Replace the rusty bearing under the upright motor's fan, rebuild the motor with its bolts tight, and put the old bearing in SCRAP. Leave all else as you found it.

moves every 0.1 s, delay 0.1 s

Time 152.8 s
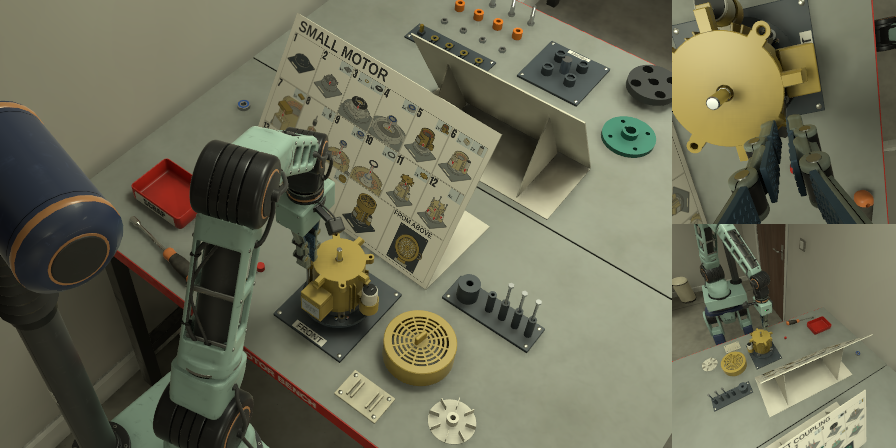C552 R491822484500600500450500413009e473697417

R501500500500442500500
R501500500499443500500
R501500501499442500500
R501500501500442500500
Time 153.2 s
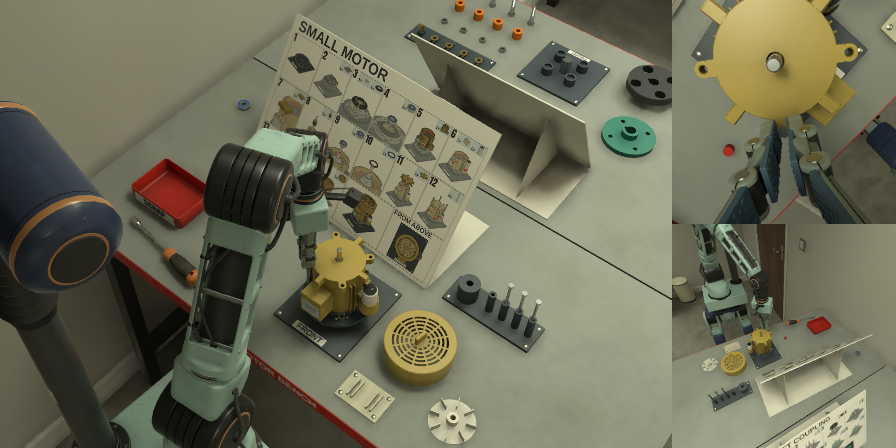C552 R491822484499600499534500406009e477697416

R501500501500441500500
R501500501500442500500e514502496
R500500501500441500500
R500500501500442500500
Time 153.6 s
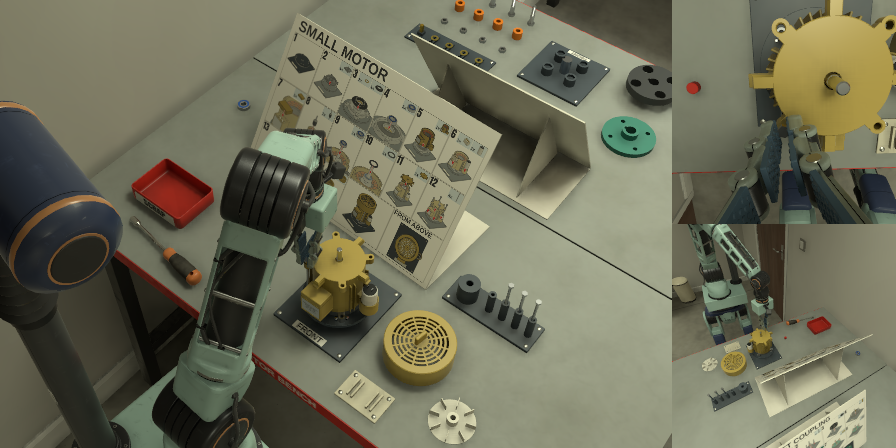C552 R491822484500600499594500466009e481698414

R500500501500442500500
R500500501500442500500
R500500501500441500500
R500500501500442500500e519506495
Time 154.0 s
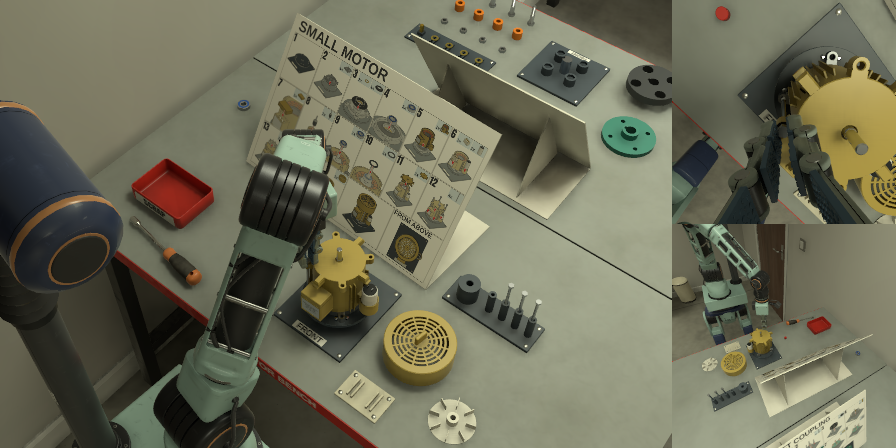C552 R491822484500600500587500550009e487699413

R499500501500442500500
R499500501500442500500
R499500501500441500500
R499500501499442501500
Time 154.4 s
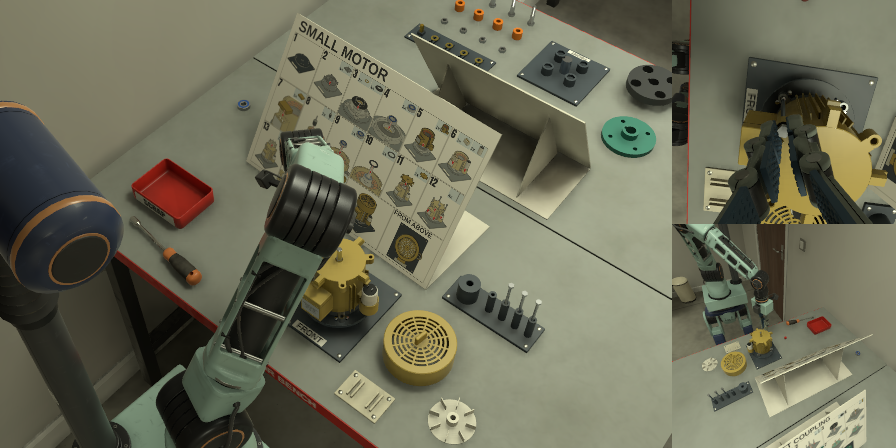C552 R491822484500600500517500599009e495702411

R499500501499442501500
R499500500500446500510
R499500500501467500507
R499500500500487501500
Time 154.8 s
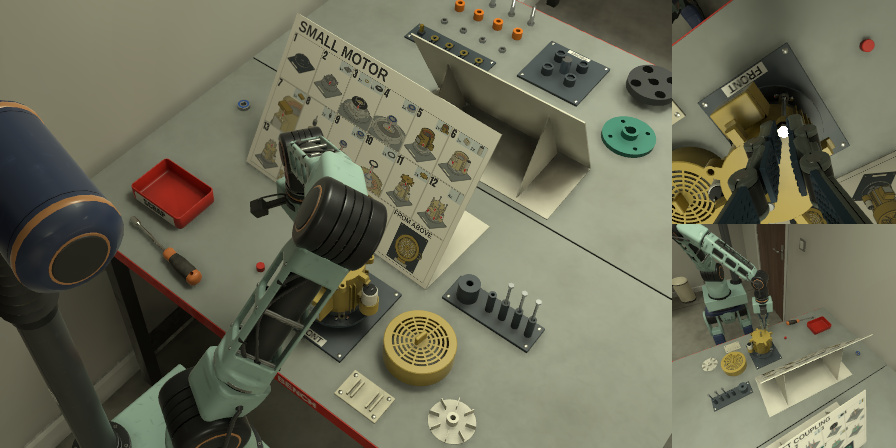C552 R491822484500600501441500581012e503706409

hold
hold
R500500500500501500500
hold
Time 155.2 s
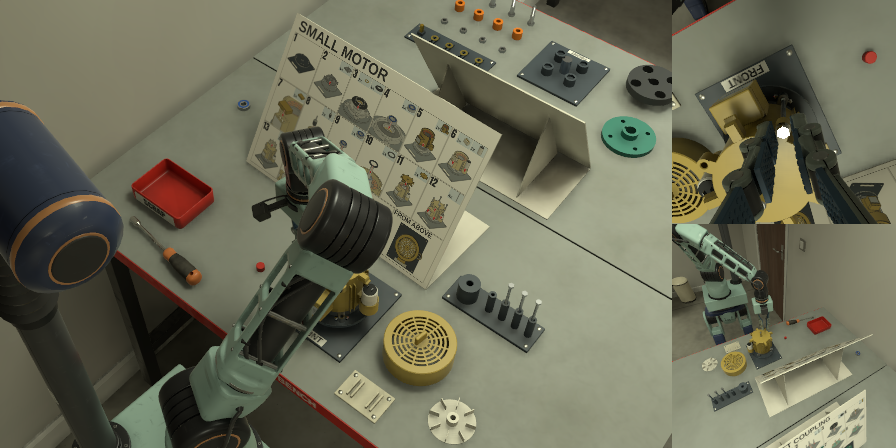C552 R491822484499600500437499578016e505707409

hold
R500500500500524500500
R500500500500548500500e483491504
R499500500500557500500
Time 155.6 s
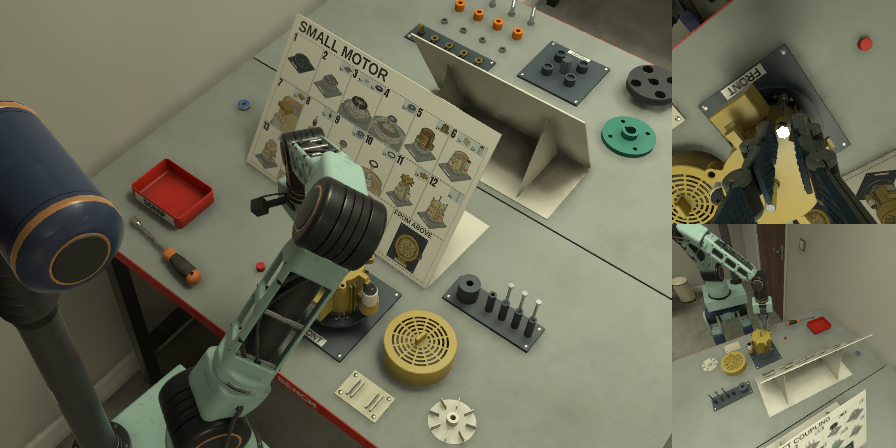C552 R491822484499600500467500595016e501705409

R500500500500559500500
R500500499500560500500
R500500500500558500500
R500500500500558500500
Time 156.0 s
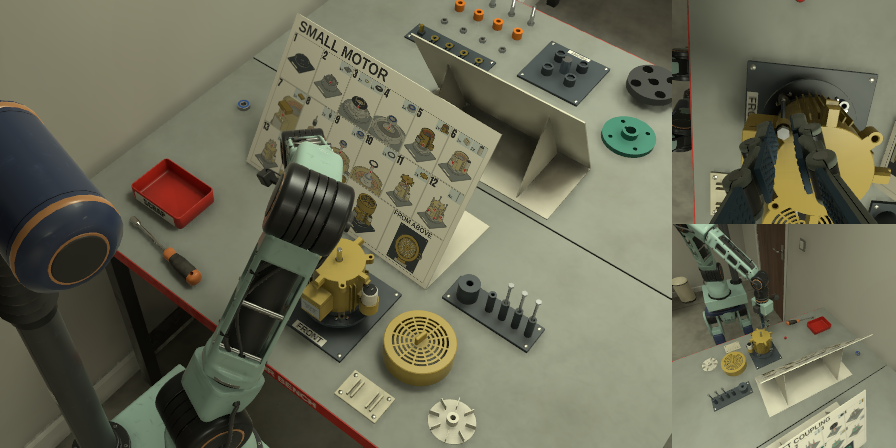C552 R491822484500600500542500591016e494701411

R500500501500559500500
R500500500500558500500
R500499500500558500500
R500500500500558500500
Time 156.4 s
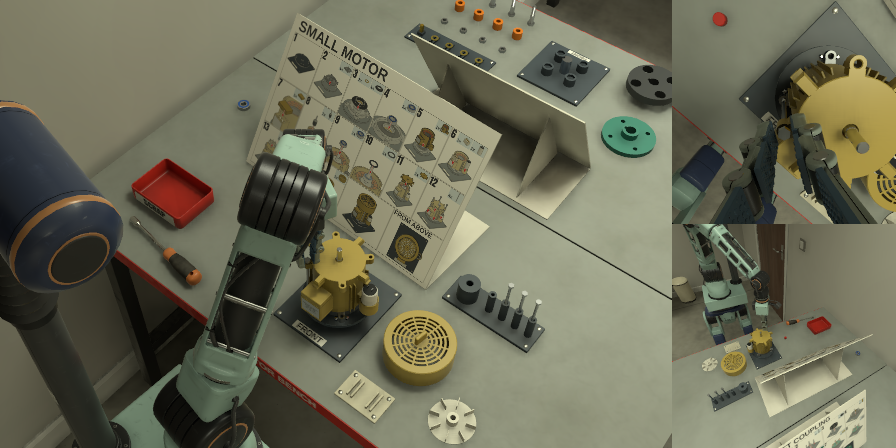C552 R491822484500600500596501526016e486699413

R500500500500559500500
R500500500500557500500
R500500500500558500500e491498502
R500500500500557500500
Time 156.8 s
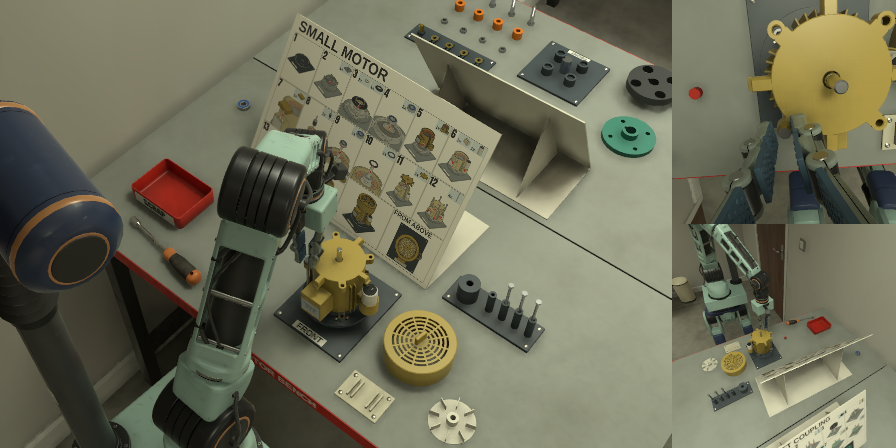C552 R491822484499600500582500442016e480698415

R501500499500558500500
R500500500500559500500
R500500500500558500500
R500500500500557500500
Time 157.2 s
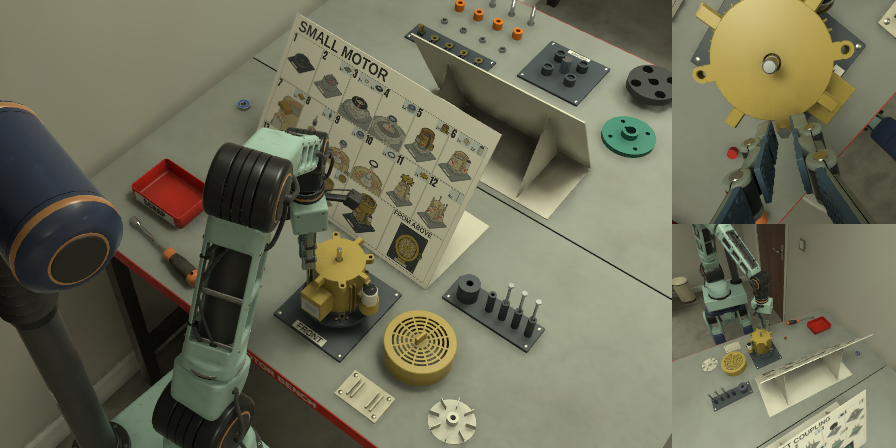C552 R491822484499600500498500400016e475697416

R500500500500559500500
R500500500500558500500
R500500500500559500500
R500500500500558500500
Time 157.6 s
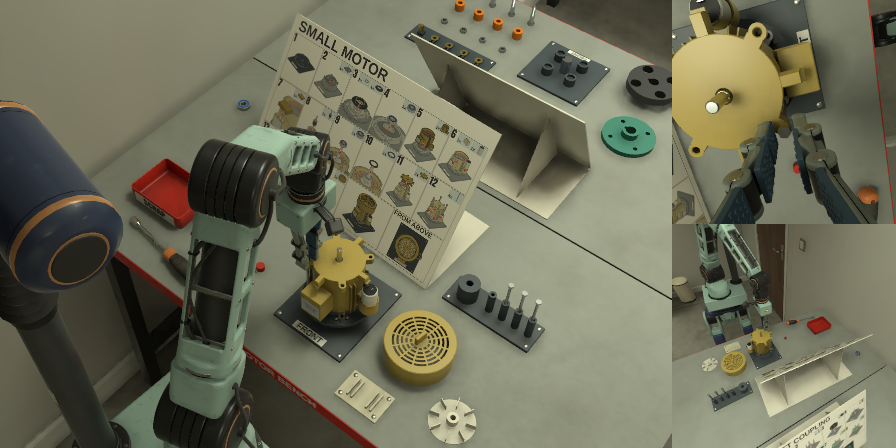C552 R491822484499600500422499438016e471697417

R500500500500553499484
R500500500500535499500
R500500500500512500500
hold
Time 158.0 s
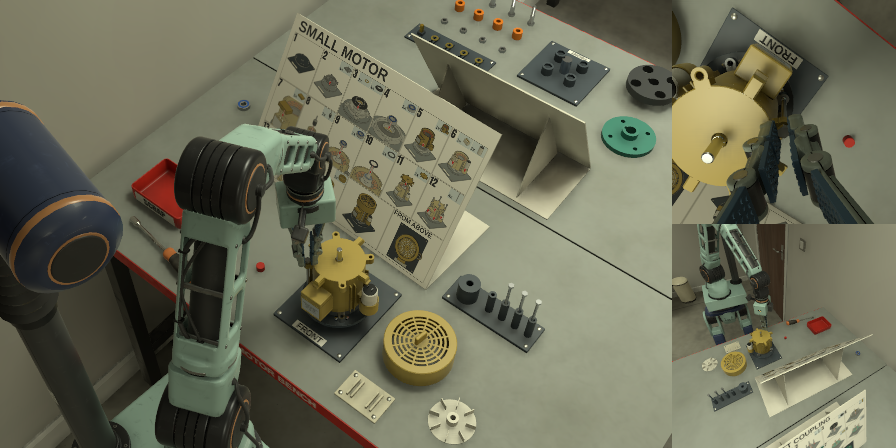C552 R491822484500600500401500485010e468697418

hold
hold
hold
hold
R500500500500476500500
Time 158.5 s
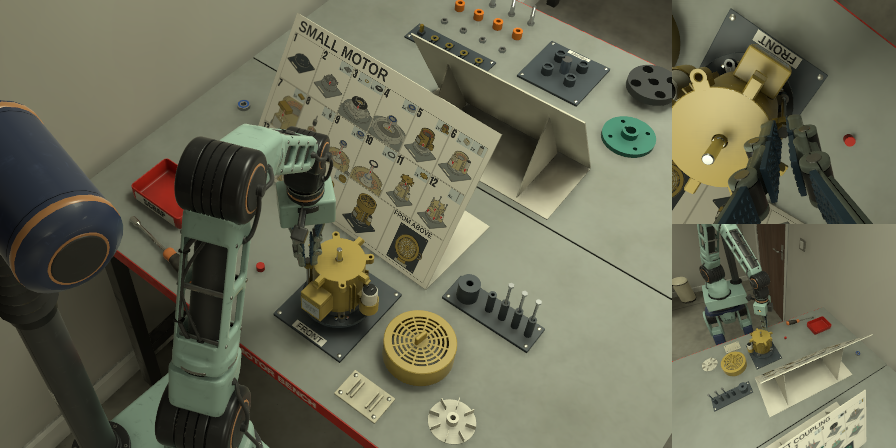C552 R491822484500600500401500485009e468697418

R500500500500451500500
R500500500500443500500e512500496
R500500500500443500500
R501500500500442500500
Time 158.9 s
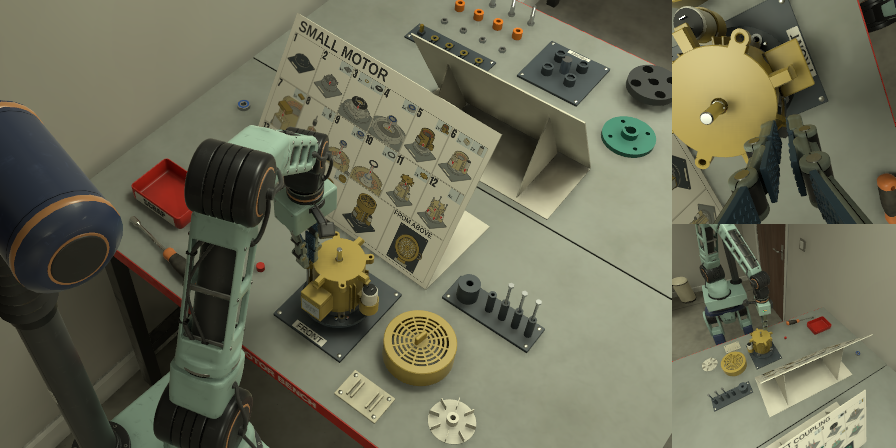C552 R491822484500600500433500426009e471697417

R501500500500442500500
R501500500500441500500
R501500500500442500500
R501500501500441500500
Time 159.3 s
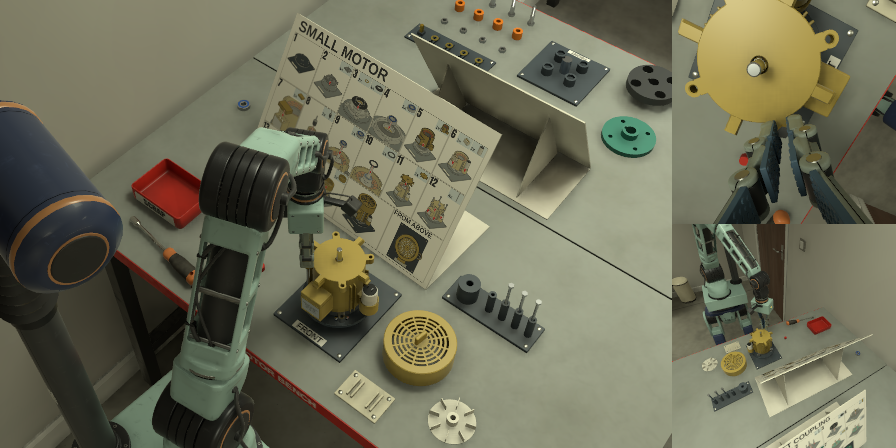C552 R491822484499600500514500401009e475697416

R501500501500442500500
R501500501500441499500e513502496
R501500501500443499500
R501500501500441500500
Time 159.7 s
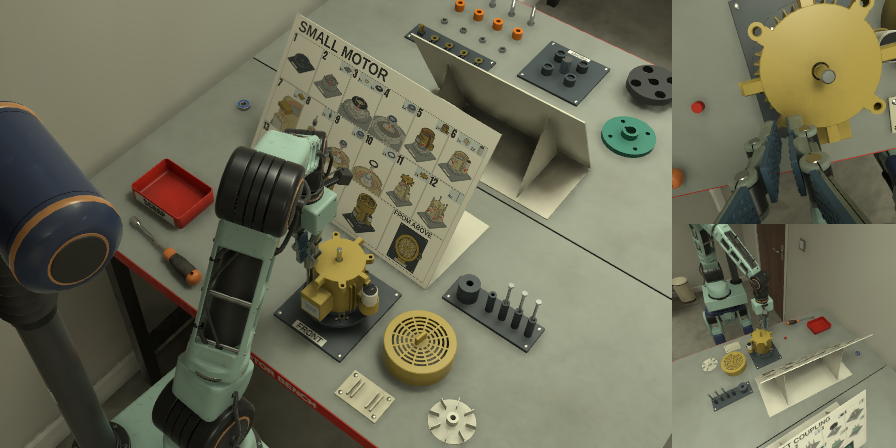C552 R491822484500600500584500446009e480698415

R500500501500441500500
R500500501500441500500
R500500501500442500500
R500500501500441500500
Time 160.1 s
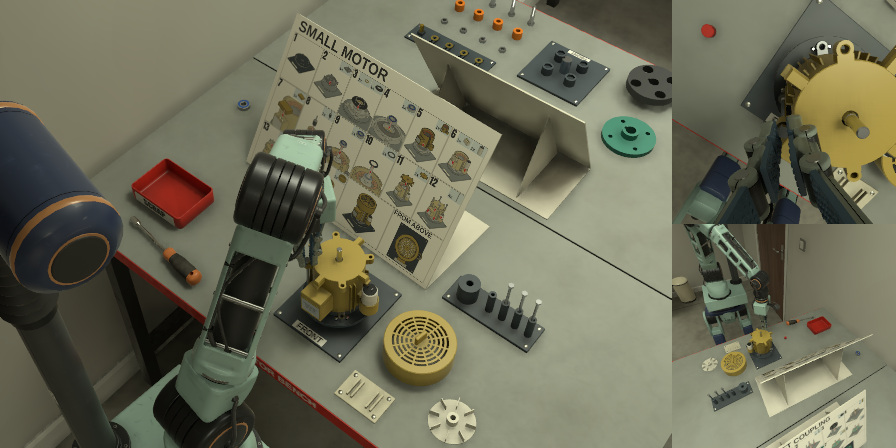C552 R491822484500600500596500529009e485699413

R500500501500441500500e519506496
R499500501500442500500
R499500501500442500500
R499500501500442500500
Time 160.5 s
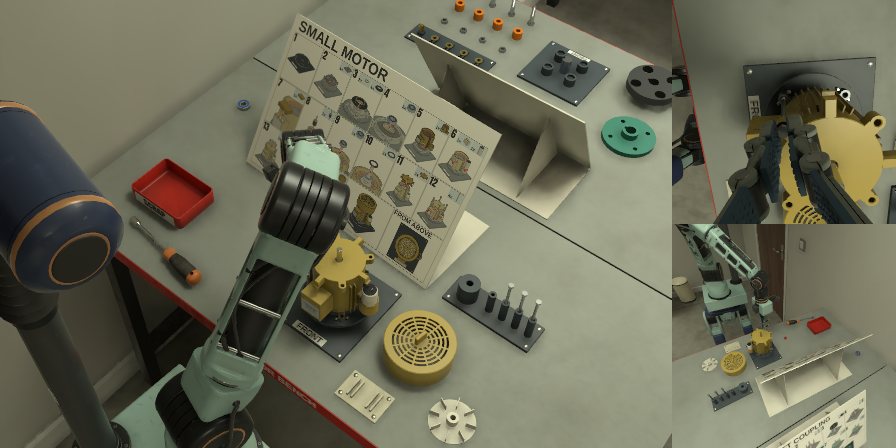C552 R491822484500600500538500592009e493701411

R499500501500442500500
R499500501500443500500
R499500500500446500510e524513496
R499500500500466500507
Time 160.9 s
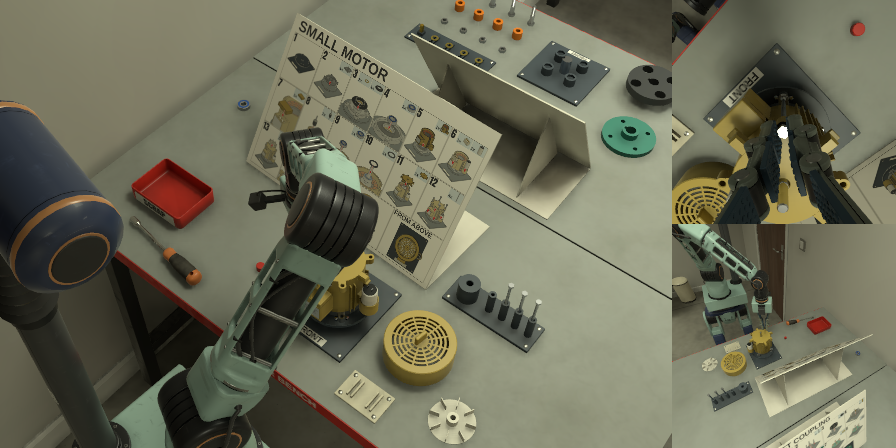C552 R491822484500600500455500589009e501704409

R499500500500488501500
hold
hold
hold
R500501500500524500500
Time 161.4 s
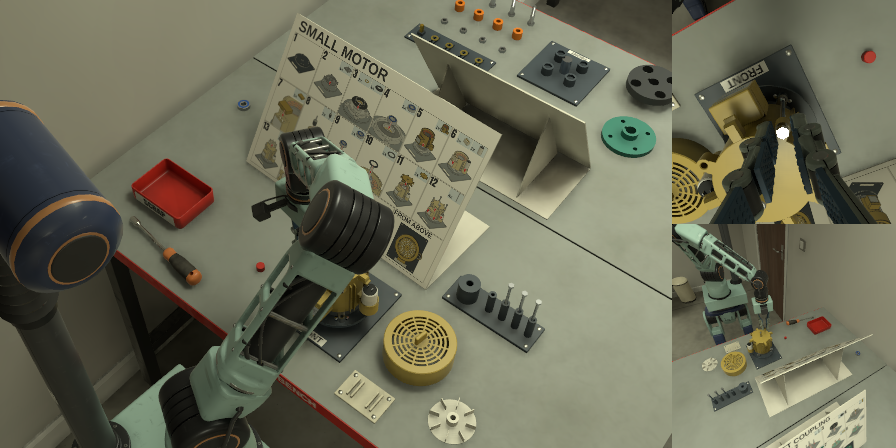C552 R491822484499600501438499578016e505707408

R500501500500548500500
R500499500500557500500
R500499500500558500500
R500500500500560500500
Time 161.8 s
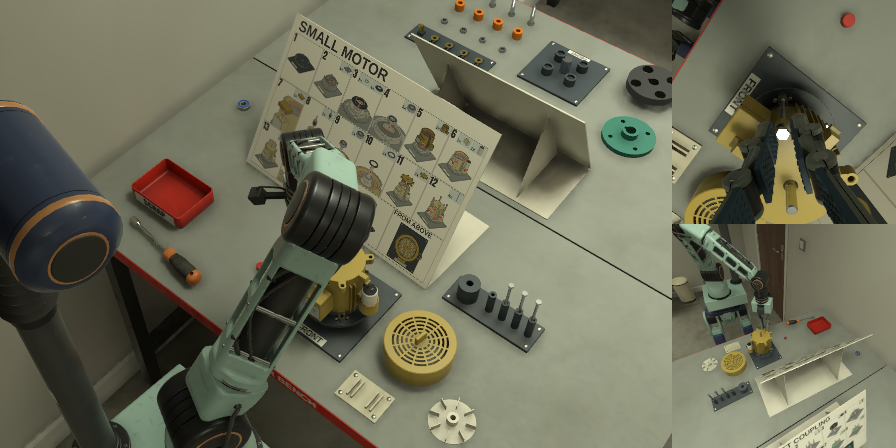C552 R491822484499600501499499600016e496702410

R500500500500560500500
R500500500500558500500
R500499500500558500500
R500500500500558500500
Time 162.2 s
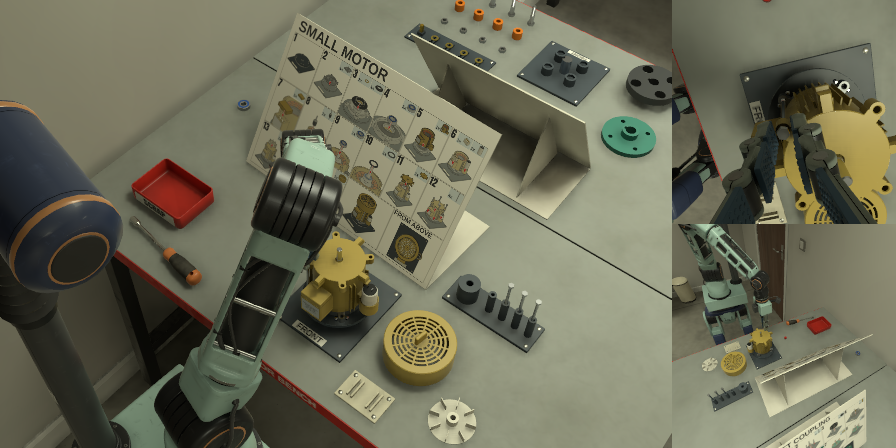C552 R491822484500600500577500564016e488699412

R500500500500558500500
R500500500500557500500
R500500500500558500500
R500500500500558500500
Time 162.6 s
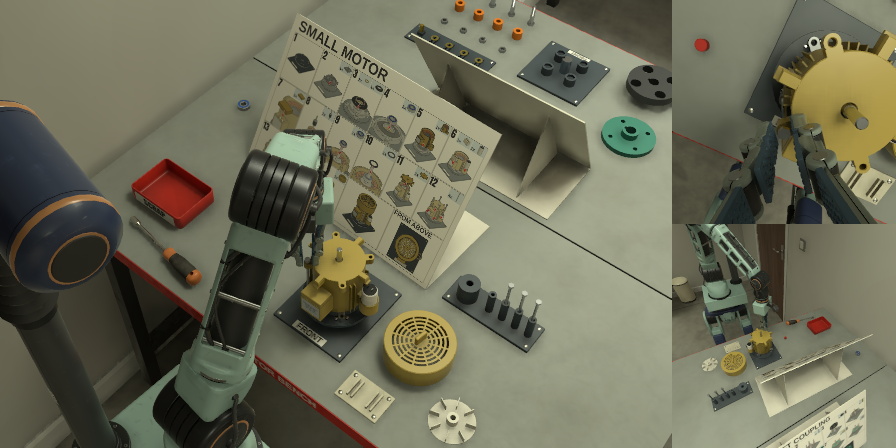C552 R491822484500600500600500493016e483698414

R500500500500558500500e492499502
R500500500500558500500
R501500500500558500500
R500499500500558500500
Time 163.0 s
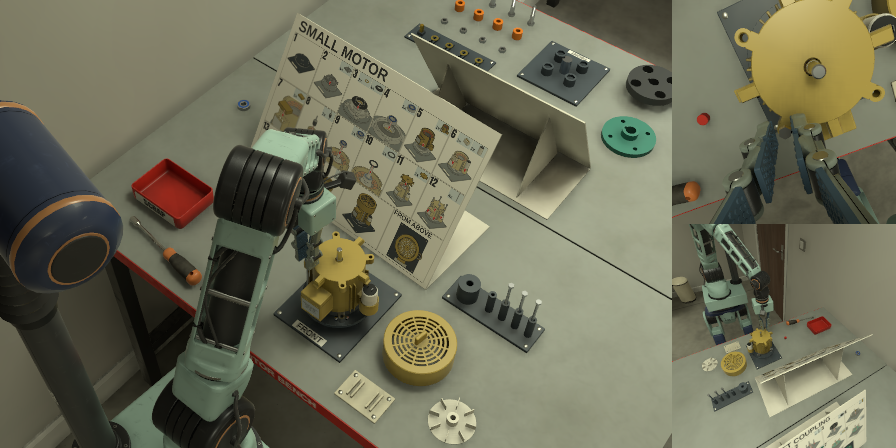C552 R491822484500600500550500413016e478697416

R500500500500558500500
R500500500500557500500
R500500500501559500500
R500500500501558500500
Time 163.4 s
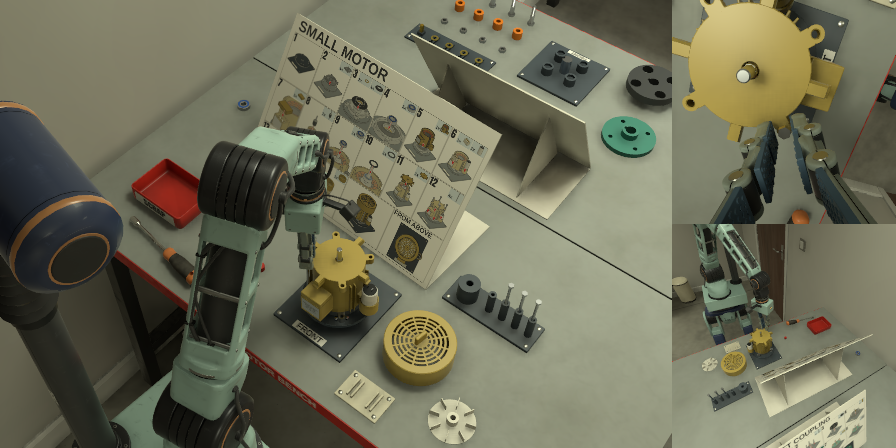C552 R491822484499600500476499403016e474697417

R500500500500558500500
R500500500500558500500
R500500500500553500484
R500500500500535500500
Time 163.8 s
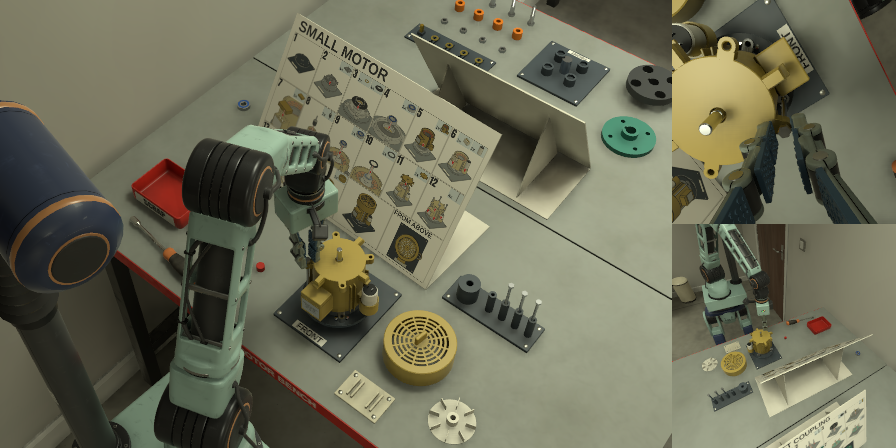C552 R491822484500600501411500455016e470697417

hold
hold
hold
hold
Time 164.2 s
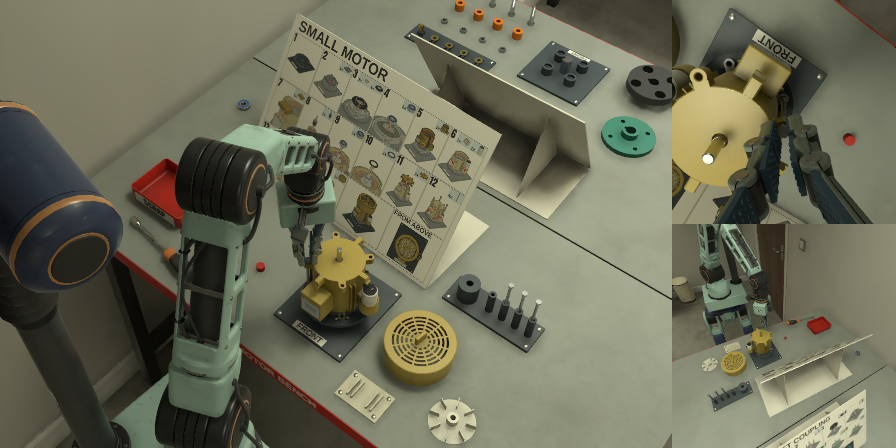C552 R491822484500600501401500485009e468697418

hold
hold
R500500500500476500500
R500500499500451500500
R500500500500442500500
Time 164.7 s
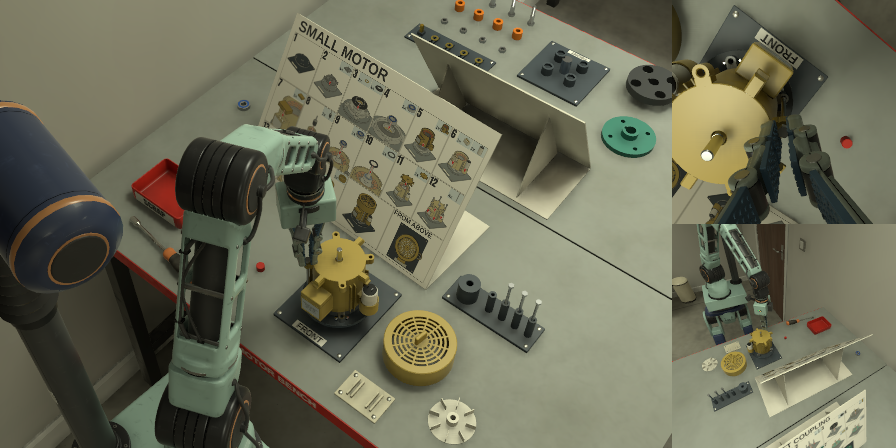C552 R491822484500600501404500471009e469697418

R500500500500441499500
R501500500500440499500e512501496
R501500500500441500500
R501500500499442500500
